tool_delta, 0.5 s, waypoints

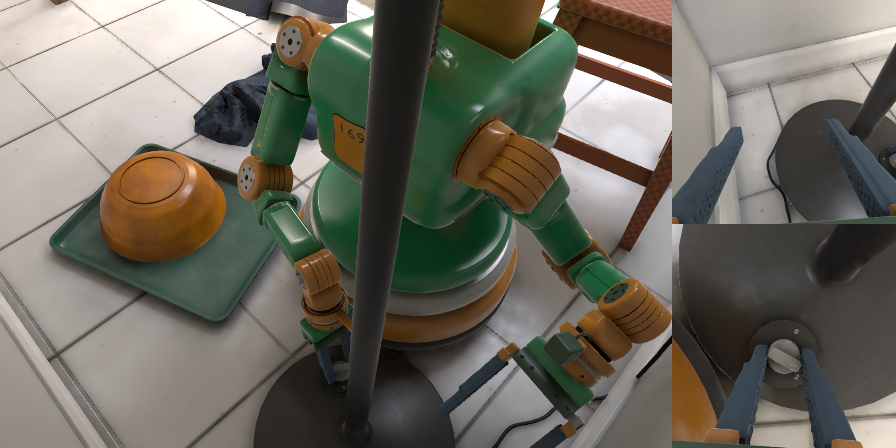R 13 845 353, 15 97 -21, -80 -1 -60, 31. L 166 633 177, -69 59 -42, -53 -2 85, 80. Camera 898, 1 79 61, 100 -1 0

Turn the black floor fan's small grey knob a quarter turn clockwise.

R498498501500500499469 L500500500
